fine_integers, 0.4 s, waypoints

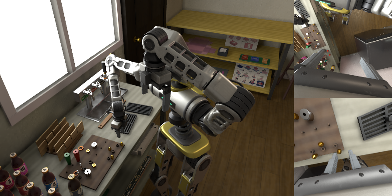R 224 -289 100, 0 -1 -100, -86 -51 0, 34. L 280 136 643, 0 0 -100, 0 100 0, 110. Base. Camera 665 661 1124, -45 -67 -59, -82 57 -1
22377,-28873,9993,27269,-15440,125,3398,28030,13588,64283,6,31412,7,11000,0,0,0

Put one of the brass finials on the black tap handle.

23251,-26619,6536,28609,-13014,147,3398,28011,13591,64282,4,31419,2,11000,-1,0,1
